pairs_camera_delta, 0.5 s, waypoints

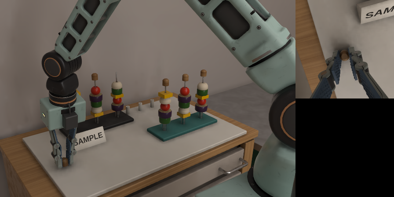R -224 159 880, -11 86 50, 81 -22 55, 18. Base. Camera 517, 0 -93 -37

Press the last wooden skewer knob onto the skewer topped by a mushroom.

position x=+16 y=-115 z=-4 grip=-17 | base forward=+0 left=+0 turn_left=+0.0
